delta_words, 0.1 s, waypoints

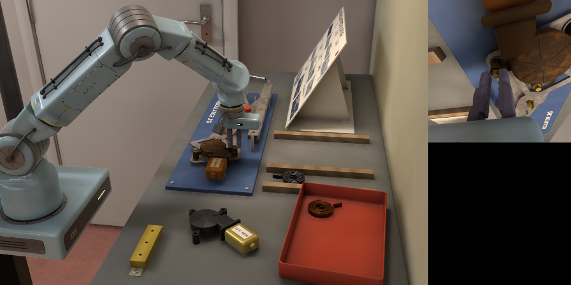R 24 673 1308, 0 100 0, -98 0 19, 12. Base. Camera 727, -2 46 89, 100 4 0

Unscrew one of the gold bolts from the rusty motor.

R right 1 away 4 cw 39 B500500500
